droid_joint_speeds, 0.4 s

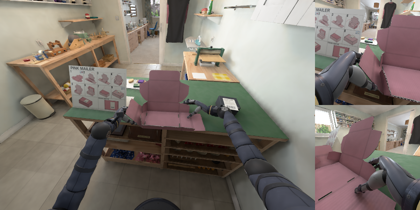R joints 37 27 -19 60 105 -58 -36, 659 -183 32, 2 78 -63, 85 32 42, 90, tips 25 -4 126, 21 101 125, 4 102 126, -13 99 122, -28 98 105. L joints 6 20 -9 123 14 -60 58, 556 170 71, 44 -55 -71, -88 -43 -21, 89, tips 15 5 125, 21 -99 126, 4 -98 125, -13 -99 122, -27 -98 106. Torso joints 679. Base. Head 2 42. Camera 132 3 548, 74 3 -67, 3 -100 0

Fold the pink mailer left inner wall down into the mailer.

[0.01, 0.00, 0.00, -0.02, 0.00, -0.02, -0.02, 0.07, -0.001, -0.012, -0.002, 0.000, 0.004, 0.000, 0.000, 0.004, 0.000, 0.000, 0.000, 0.000, 0.000, 0.000, 0.000, 0.00, 0.00, 0.00, 0.00, 0.00, 0.00, 0.00, 0.07, 0.000, 0.000, 0.000, 0.000, 0.000, 0.000, 0.000, 0.000, 0.000, 0.000, 0.000, 0.000, 0.000, 0.000, 0.000, 0.000, 0.000, 0.000, 0.000, 0.00, 0.00]
